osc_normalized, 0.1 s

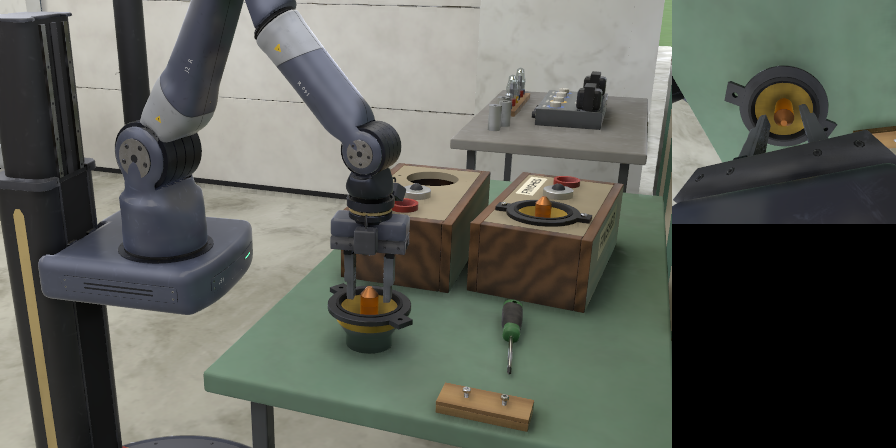R 446 -92 87, 0 0 -100, 100 3 0, 44. Base. Camera 673 -1136 575, -24 91 -33, 97 26 0

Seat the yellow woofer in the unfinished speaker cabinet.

[-0.001, 0.000, -0.014, 0.000, 0.000, 0.000, 0.19, 0.000, 0.000, 0.000]
